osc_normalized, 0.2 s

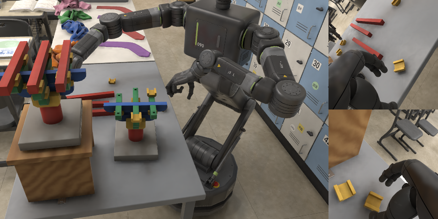R 703 -285 857, 5 20 -98, 97 -24 0, 58, tips 15 11 125, 24 83 126, 6 83 126, -10 40 66, -21 39 60. L 302 26 913, 0 0 -100, -42 91 0, 58, tips 15 -10 124, 24 -83 126, 6 -83 125, -10 -40 66, -21 -39 59. Base. Camera 1124 593 1571, -63 -50 -60, -65 76 5

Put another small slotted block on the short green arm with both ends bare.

[0.000, 0.003, -0.133, 0.000, 0.000, 0.000, 0.15, -0.001, 0.073, 0.000, 0.000, -0.070, 0.000, 0.000, -0.075, 0.000, 0.000, 0.000, 0.000, 0.000, 0.000, 0.000, 0.000, 0.000, 0.000, 0.000, 0.000, 0.000, -0.21, 0.000, 0.000, 0.000, 0.000, 0.000, 0.000, 0.000, 0.000, 0.000, 0.000, 0.000, 0.000, 0.000, 0.000, 0.000, 0.000, 0.000, 0.000]
